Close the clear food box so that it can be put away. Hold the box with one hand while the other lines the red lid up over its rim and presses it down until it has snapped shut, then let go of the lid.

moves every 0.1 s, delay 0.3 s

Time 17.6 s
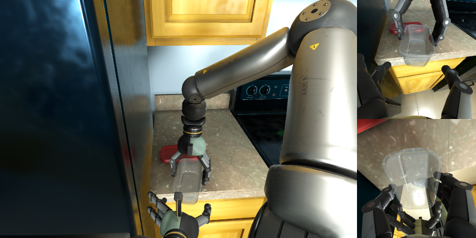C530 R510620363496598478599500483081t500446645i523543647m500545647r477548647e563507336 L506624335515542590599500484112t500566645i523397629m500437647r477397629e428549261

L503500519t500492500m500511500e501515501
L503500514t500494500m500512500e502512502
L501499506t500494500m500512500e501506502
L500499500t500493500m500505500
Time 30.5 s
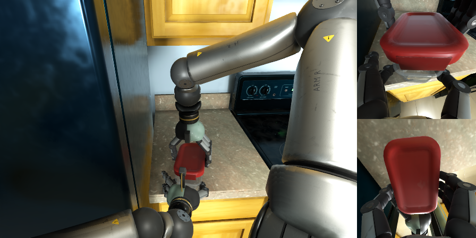C530 R511608370507600498598493483092t500442645i523552646m500552647r477552647e563504332 L509626356515542589599500483072t500548645i523416643m500458646r477421645e429567261

R500508499
R500506499
R500505498
R500504498501500500500 Li500502501
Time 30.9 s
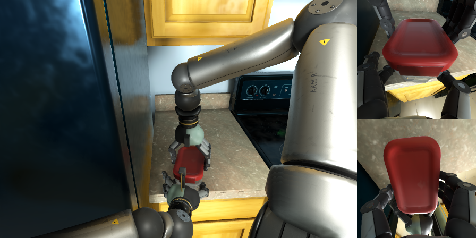C530 R510612370506600498599494484092t500442645i523552646m500552647r477552647e564505334 L509626356515542589599500483072t500548645i523418644m500458646r477422645e429567261

R500503498 Lt500478498m500533493
R501501498 Lt500474497m500538490
R502500497 Lm500539489
R504500495500500501500 Lt500473496
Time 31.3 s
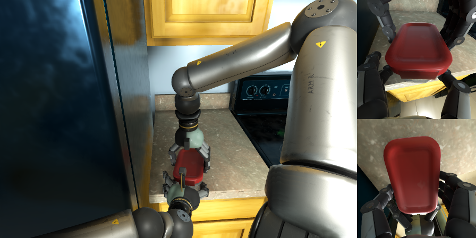C530 R510614370506600499599494484092t500442645i523552646m500552647r477552647e563507335 L509626356515542589599500483072t500548645i523420645m500458646r477422645e429567261

R504501495501500502500
R503502496503500504500
R502503496504500505500
R501503497503500504500
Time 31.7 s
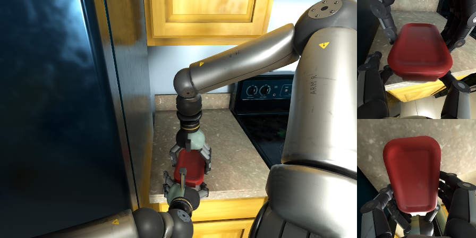C530 R511615369505600499599495484092t500442645i523551646m500551647r477552647e565507335 L510626356515542589599500483071t500548645i523421645m500459646r477422645e429567261

R501504498501500502500
R500504499
hold
R500502498
